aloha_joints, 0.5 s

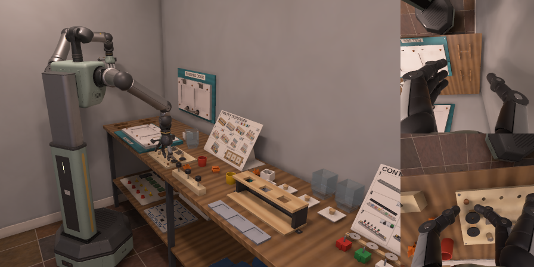R joints 79 135 -117 108 -54 -2 3, 40 -631 890, 1 1 -100, 53 85 1, 26, tips 0 -23 145, 23 102 129, 0 21 147, -23 102 130. L joints 139 18 -133 82 -76 49 12, 578 190 1272, -1 0 -100, 63 77 -1, 76, tips 0 48 145, 23 -46 147, 0 -46 146, -23 -46 147. Torso joints 823. Base. Camera -1442 -1523 1619, 86 39 -32, 41 -91 0
[2.431, 0.317, -2.325, 1.423, -1.325, 0.864, 0.207, 0.60, 0.000, 0.048, 0.145, 0.023, -0.046, 0.147, 0.000, -0.046, 0.146, -0.023, -0.046, 0.147, 1.379, 2.353, -2.044, 1.889, -0.942, -0.040, 0.048, 0.21, 0.000, -0.023, 0.145, 0.023, 0.102, 0.129, 0.000, 0.021, 0.147, -0.023, 0.102, 0.130, 0.823, 0.000, 0.000, 0.000]

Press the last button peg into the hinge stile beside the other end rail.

[2.429, 0.318, -2.323, 1.426, -1.323, 0.860, 0.210, 0.61, 0.000, 0.048, 0.144, 0.023, -0.046, 0.147, 0.000, -0.046, 0.146, -0.023, -0.046, 0.147, 1.418, 2.317, -2.112, 1.847, -0.905, -0.057, 0.041, 0.21, 0.000, -0.023, 0.145, 0.023, 0.102, 0.129, 0.000, 0.021, 0.147, -0.023, 0.102, 0.130, 0.824, 0.000, 0.000, 0.000]
